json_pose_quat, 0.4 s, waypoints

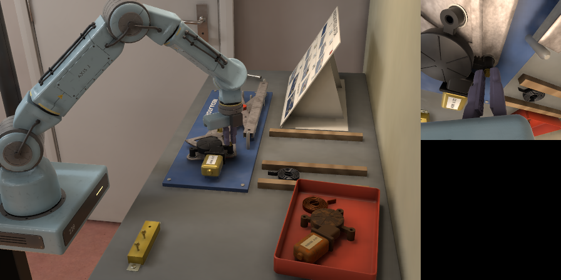R 541 284 57, 0 0 -100, 80 60 0, 9. Base. Camera 768 -1007 727, -19 87 -46, 98 20 -4
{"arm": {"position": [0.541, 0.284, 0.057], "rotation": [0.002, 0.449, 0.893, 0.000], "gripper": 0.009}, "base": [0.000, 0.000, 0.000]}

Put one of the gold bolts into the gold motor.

{"arm": {"position": [0.541, 0.284, 0.055], "rotation": [0.001, 0.403, 0.915, 0.000], "gripper": 0.024}}
